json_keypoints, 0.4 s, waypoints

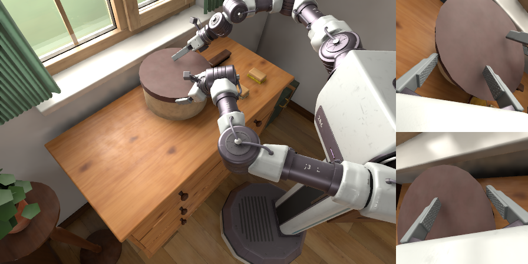R 545 -544 168, 69 -14 -71, -43 -87 -24, 104. L 521 -318 164, 52 -48 -71, -48 -85 22, 104. Camera 525 325 847, -6 -54 -84, -100 2 6
{"right": {"points": [462.4, -527.0, 252.5, 571.9, -490.0, 182.7, 518.9, -598.0, 152.5]}, "left": {"points": [458.7, -260.7, 248.9, 491.1, -370.7, 177.5, 550.5, -265.4, 149.8]}}

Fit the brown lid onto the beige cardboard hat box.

{"right": {"points": [462.7, -531.0, 254.1, 572.2, -491.9, 185.3, 520.0, -599.6, 152.8]}, "left": {"points": [458.3, -260.2, 249.1, 488.1, -371.6, 178.8, 549.3, -267.8, 149.6]}}
